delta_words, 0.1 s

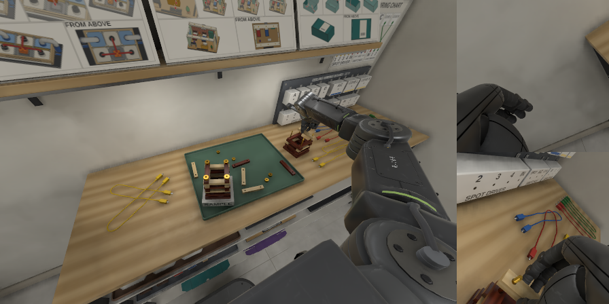R 384 456 628, 0 100 0, 85 0 52, 11, tips 13 27 104, 20 51 105, 5 51 105, -8 36 47, -19 35 43. L -618 358 15, 0 100 0, 64 0 -77, 81, tips 13 10 103, 18 -89 104, 3 -90 105, -11 -90 102, -24 -88 86. Base. Head -25 44. Camera 561, 0 69 72, 100 0 0

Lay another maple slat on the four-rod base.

R right 1 down 18 close 11t502518493i498490497m499492496r500500500l500500500 L right 0t500500500 B500500500
